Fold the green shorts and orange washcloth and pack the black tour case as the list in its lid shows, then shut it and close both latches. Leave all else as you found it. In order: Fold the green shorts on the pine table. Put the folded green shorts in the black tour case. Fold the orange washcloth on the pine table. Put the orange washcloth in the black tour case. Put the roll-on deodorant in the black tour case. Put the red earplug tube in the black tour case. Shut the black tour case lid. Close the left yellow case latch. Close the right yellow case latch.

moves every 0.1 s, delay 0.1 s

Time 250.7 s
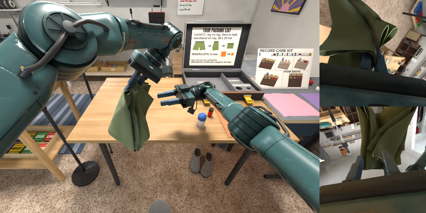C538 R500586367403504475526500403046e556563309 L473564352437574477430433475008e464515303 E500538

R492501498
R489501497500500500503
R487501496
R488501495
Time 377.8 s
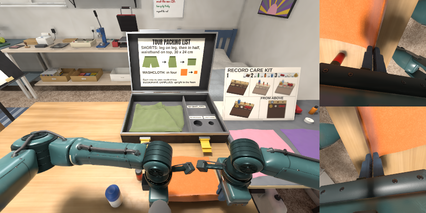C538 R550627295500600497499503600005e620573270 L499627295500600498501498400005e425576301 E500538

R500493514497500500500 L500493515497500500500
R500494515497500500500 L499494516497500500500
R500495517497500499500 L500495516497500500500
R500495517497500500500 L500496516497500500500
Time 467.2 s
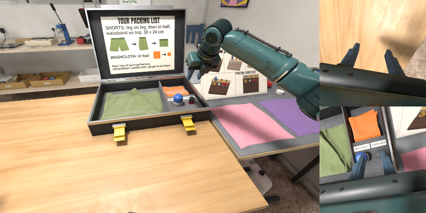C536 R527567393487587548597500525036e587543319 L389573279492594533524534409060e372538192 E486536

E347475
E343475
E349476
E365478
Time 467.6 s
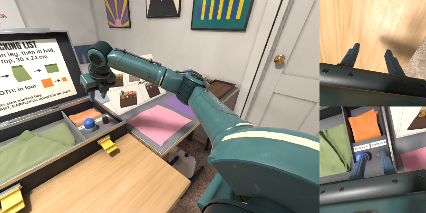C530 R423569375461587531562500578036e515545351 L381575201474594521574534442060e420541121 E449530

E390482
E422487
hold
hold
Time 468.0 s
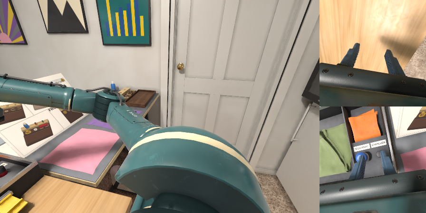C526 R366571325451587510521500598036e459547345 L405577150467594507592534481060e476542096 E422525

hold
hold
hold
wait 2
R504500499 L499501496500497501497
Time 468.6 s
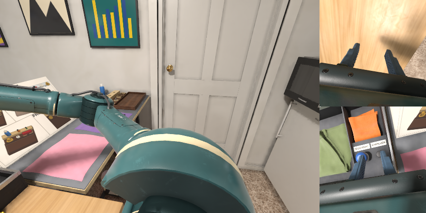C525 R362571319451587508517500599036e454547343 L409577146467594506593534484060e482543095 E420525

R509500497500500501500 L498501491499494501491
R515500496500500502500 L498502485499491502500
R519501495501500503500 L497503481499488503494
R521501494501500503500 L497504479499486504500
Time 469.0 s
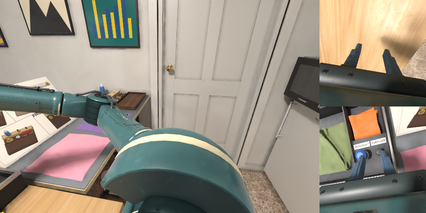C525 R366571318449586508517500599036e457548345 L408577143465594502593535491051e484542095 E420525

R521501494500500503500 L496504479498486504494
R521501494500500502500 L496503478498486504500
R521501494501500502500 L496503478499486504494
R522500493501500502500 L497504478499486503500
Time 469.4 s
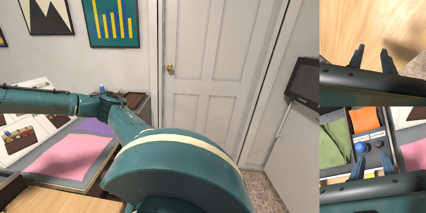C525 R375571316446583509517500599036e463549350 L406579134460591493591541510039e489540095 E420525

R522500494500500502500 L497504479499486503494e506501500
R521501494500500502500 L496503479498486504500
R521501494500500503500 L496503478498486504494
R521501494501500503500e516496508 L497503479499486503500
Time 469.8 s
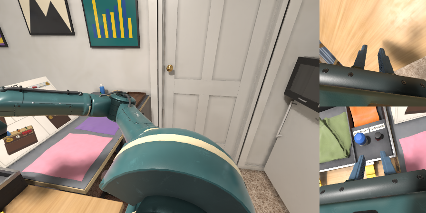C525 R384571313442581510517500599036e469550353 L405580124458589482585546528027e492540095 E420525

R521501494501500502500e516497508 L498503478499485503494
R521500494500500502500 L498503478498486504500
R521501494500500502500 L497504478498486504494
R521501495501500503500 L497504479499486503500e498503500
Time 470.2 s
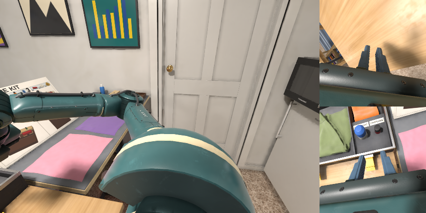C525 R393572310439578510517500599036e476550356 L404582115458586472574551544015e493539095 E420525

R522501494 L497504479499486503500
R521500494500500502500 L498503479498486504500
R520499494500500503500 L498503480498486504492
R516501495 L498503484499489502500
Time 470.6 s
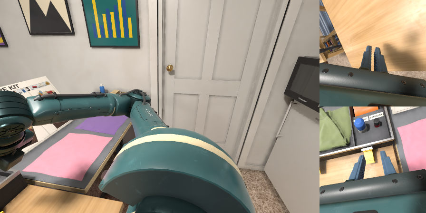C525 R403571308436576511517500599036e481550359 L403583106461583461561555557008e492538095 E420525

R511501497500500501500 L498502489500493501500
R506501499 L499500494500496501500
L500500498
hold
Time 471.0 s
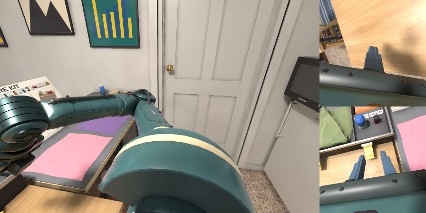C525 R408571306434574511517500599036e485550360 L402584100464582456552557563000e491538095 E420525

hold
E504500
E519501
E542501
E569502
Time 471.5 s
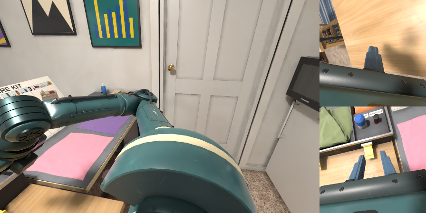C525 R409571308434574512519500598036e488550360 L400584102463582457553557562000e489538095 E421525

E596502
E620503
E641503
E657503
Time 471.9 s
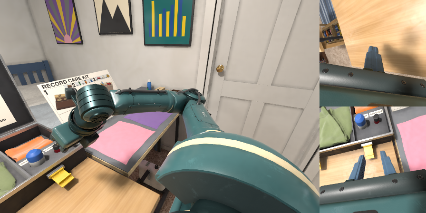C526 R444571335443574535552500585036e535549356 L362584146450582473572557540000e443538108 E442526

E668504
E676504
E677504
E673504
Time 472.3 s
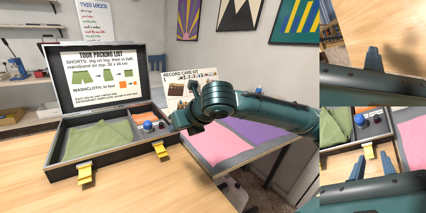C527 R527571347479574564595500531036e610549304 L342583255444582512580557484000e379538174 E482526

E665504
E652504
E633503
E611502
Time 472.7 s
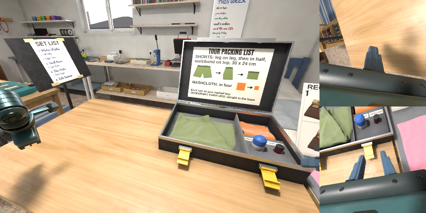C528 R599570300526574562592500461036e633549212 L400583353466582546549557434000e374537268 E524527

E584502
E556501
hold
hold
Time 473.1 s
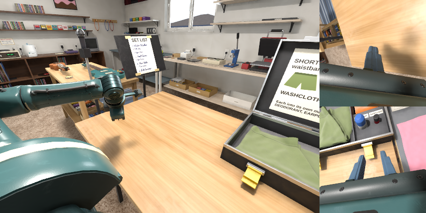C528 R620570254549574546568500427036e616548160 L459583383487582556519557420000e401537316 E547528

hold
hold
hold
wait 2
R500499500e500495499 L500498500
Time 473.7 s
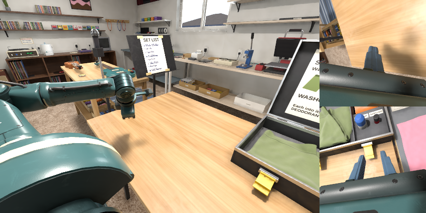C528 R621570249551574544565500424036e613548155 L466583385490582556515557419000e405537320 E550528

R500494500e500490500 L500493500e499495500
R500486500e500485500 L500486500e500486500
R499479500e501481501 L500480500e500481500
R500475500e501480502 L500476499e500481500
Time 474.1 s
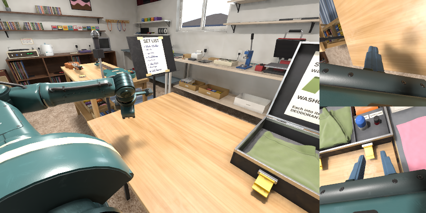C528 R621570249551574544565500424036e613546155 L466582385490582556515557419000e405536320 E550528

R500477500e501480501 L500477500e500480500
R500481500e500481500 L500480500e500481500
R500483500e500482500 L500483500e500482500
R500482500e500482500 L500482500e500482500
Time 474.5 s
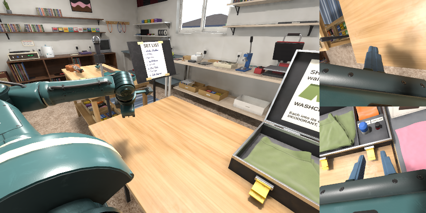C528 R621568249551574544565500424036e613547156 L466581385490582556515557419000e405537320 E550528

R500482500e500481500 L500482500e500481500
R500481500e500481500 L500481500e500481500
R500481500e500481500 L500481500e500481500
R500482500e500481500 L500482500e500481500
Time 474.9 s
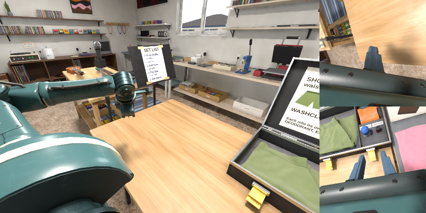C528 R621568249551574544565500424036e613547156 L466581385490582556515557419000e405537320 E550528

R500485500e500482499 L500484500e500481500
R500489500e499485499 L500489500e500483500
hold
L500500500
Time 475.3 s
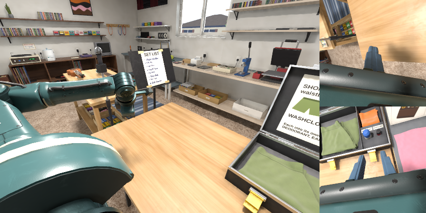C528 R621570249551574544565500424036e613548155 L466582385490582556515557419000e405537320 E550528

hold
hold
hold
B500500499
B500500493
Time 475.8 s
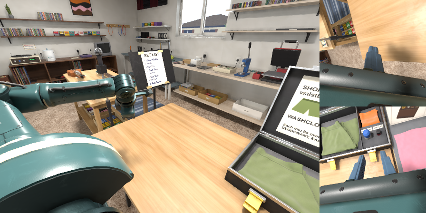C528 R621570249551574544565500424036e613548155 L466583385490582556515557419000e405538320 E550528

B500500484
B500500474
B500500466
B500500457
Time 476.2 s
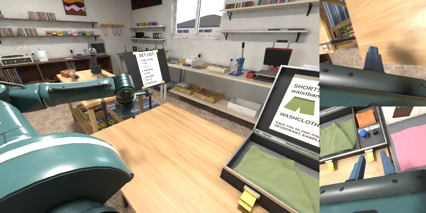C528 R621570249551574544565500424036e613548155 L466583385490582556515557419000e405537320 E550528

B499500449
B499500442
B499499435
B500499429
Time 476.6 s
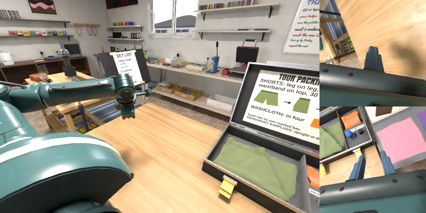C528 R621570249551574544565500424036e613548155 L466583385490582556515557419000e405538320 E550528

B500500426
B500500423
B499500420
B499500417
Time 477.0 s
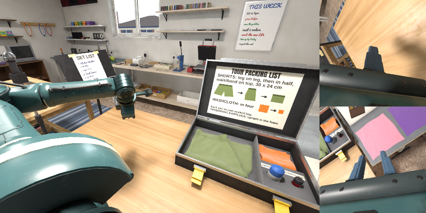C528 R621570249551574544565500424036e613548155 L466583385490582556515557419000e405537320 E550528

B499500418
B500500418
B500499420
B500499424
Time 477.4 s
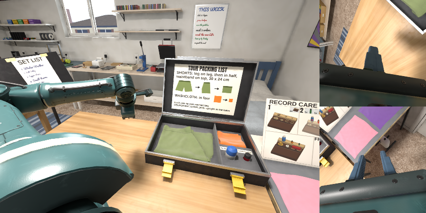C528 R621570249551574544565500424036e613548155 L466583385490582556515557419000e405538320 E550528

B499500428
B499500434
B499500440
B500500447
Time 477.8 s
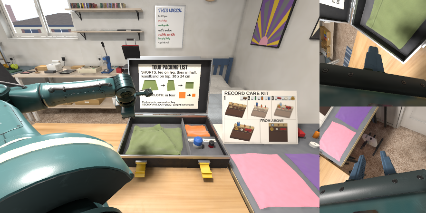C528 R621570249551574544565500424036e613548155 L466583385490582556515557419000e405538320 E550528

B500500454
B500500462
B500500472
B500500481
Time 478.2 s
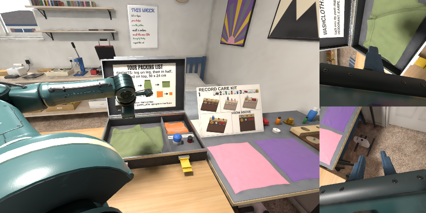C528 R621570249551574544565500424036e612548155 L466583385490582556515557419000e405538320 E550528

B500500490
hold
hold
hold
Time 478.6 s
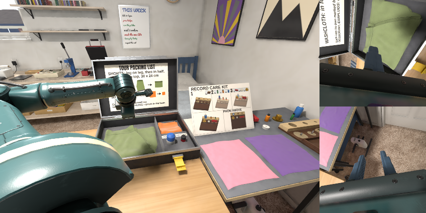C528 R621570249551574544565500424036e613548155 L466583385490582556515557419000e405538320 E550528

hold
L499504504
L498510509
L497516515
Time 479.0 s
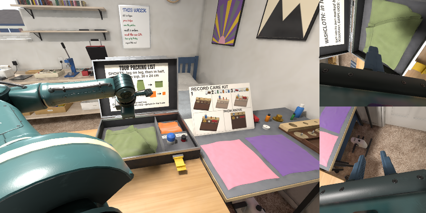C528 R621570249551574544565500424036e613548155 L466583385490582556515557419000e405537320 E550528

L496521519
L495523521
L494523521
L495523521
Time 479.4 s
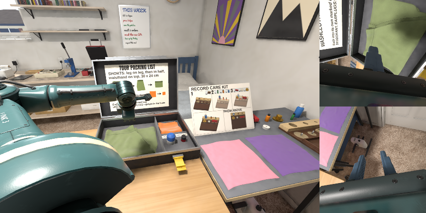C528 R621570249551574544565500424036e613548155 L464592393490582556515557419000e407538322 E550528

L495523521
L495523521
L495523521
L496523521
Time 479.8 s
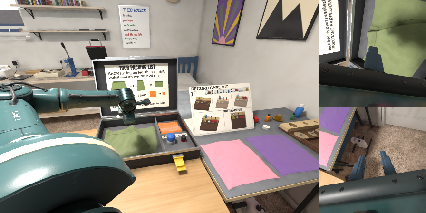C528 R621570249551574544565500424036e613548155 L462602402489582556515557419000e410540326 E550528

L495523521
L495522521500499500500
L495521520
L496518516
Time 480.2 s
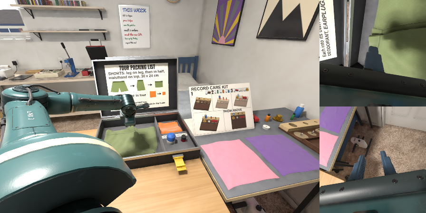C528 R621570249551574544565500424036e613548155 L460612411489582556516557419000e415543331 E550528

L497512511501500500500
L499506505
hold
hold
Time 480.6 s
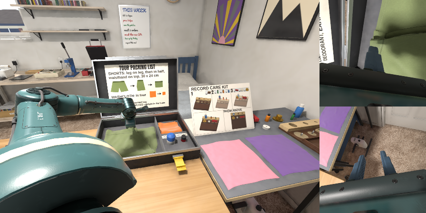C528 R621570249551574544565500424036e613548155 L458617416489582556516557420000e417545334 E550528

hold
L500500501
L501502502
L501504503
L501505503
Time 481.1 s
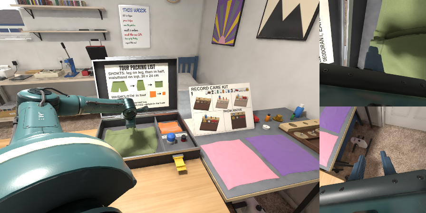C528 R621570249551574544565500424036e613548155 L459618417489582556516558420000e418545334 E550528

L500505503
L500505504
L500504504
L501504503
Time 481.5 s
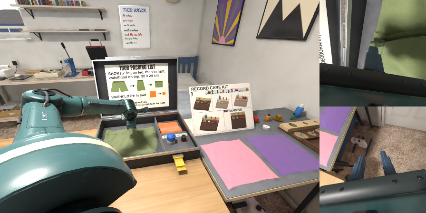C528 R621570249551574544565500424036e613548155 L459620419489582556516558420000e419547335 E550528

L501505503
L500505503
L500505503
L500505503
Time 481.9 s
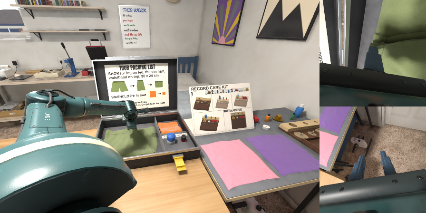C528 R621570249551574544565500424036e613548155 L459622420489582556516558420000e420548336 E550528

L500505503
L500505503
L500504503
L500504503
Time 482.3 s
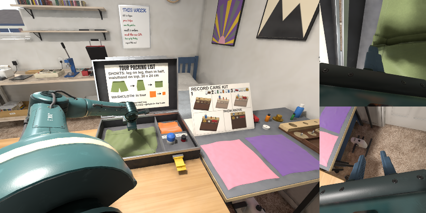C528 R621570249551574544565500424036e613548155 L459624421489582556516557420000e422549337 E550528

L500505503
L500505503
L500505504
L500505504
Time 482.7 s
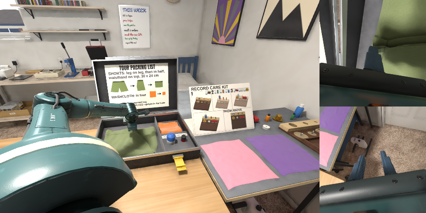C528 R621570249551574544565500424036e613548155 L459626423489582556516558420000e423550338 E550528

L500505503
L499505503
L499505503
L500505502
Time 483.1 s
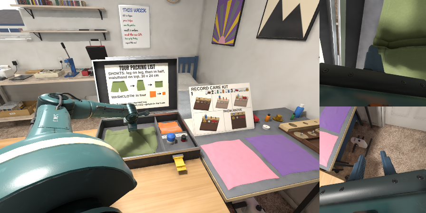C528 R621570249551574544565500424036e613548155 L459628424489582557516558420000e424551339 E550528

L499505502
L499505503
L499505503
L499505502
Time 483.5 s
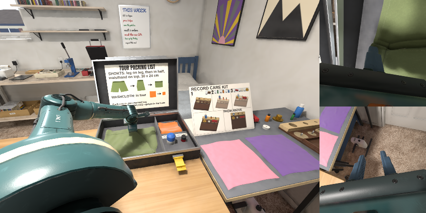C528 R621570249551574544565500424036e613548155 L459630425489582557516558420000e425552340 E550528

L499505502
L500506502
L500506502
L500505502
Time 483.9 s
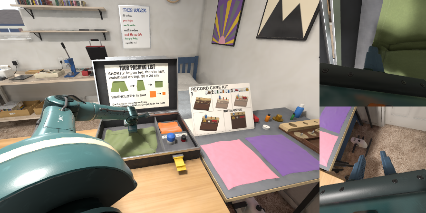C528 R621570249551574544565500424036e613548155 L458633426489582556516558420000e427553340 E550528

L500505502
L500507502
L500500500
L500499500
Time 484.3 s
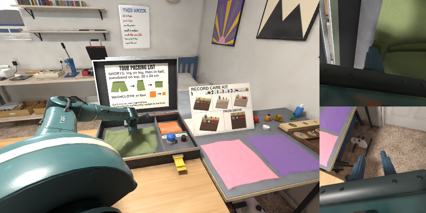C528 R621570249551574544565500424036e613548156 L458634427489582557516558420000e428554341 E550528

hold
hold
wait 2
L500500500
L500494498
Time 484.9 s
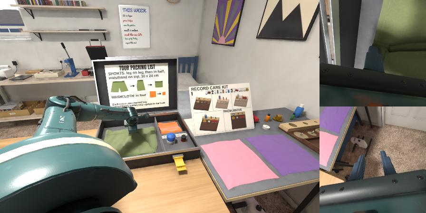C528 R621570249551574544565500424036e613548155 L458634427489582557516558420000e427554341 E550528

L500486496
L500474495
L501465496501500500510
L501460500505500501509
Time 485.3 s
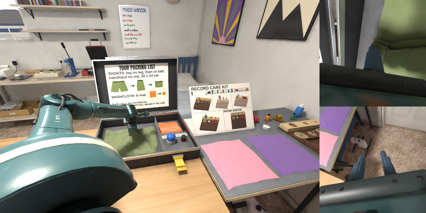C528 R621570249551574544565500424036e613548155 L458625425489582557516558420000e423550338 E550528

L501460503509500502513
L501460506511500502500
L501459508511500502506
L501459510511500502500
